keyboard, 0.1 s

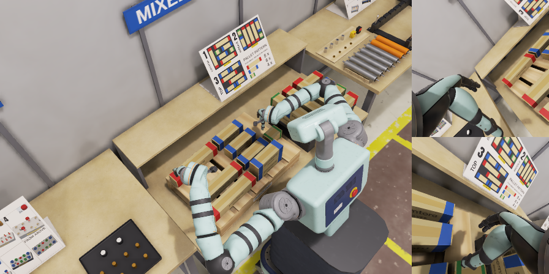R 149 1432 1159, -8 100 3, -13 -4 99, 65, tips 13 0 105, 18 78 106, 4 78 105. L -182 1179 685, 0 100 0, 67 0 -74, 81, tips 13 10 103, 18 -89 104, 3 -90 105. Base. Camera 1674, -7 80 60, 100 9 0

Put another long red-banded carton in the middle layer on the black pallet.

R> a18 f2 s17 q4 l1 x1
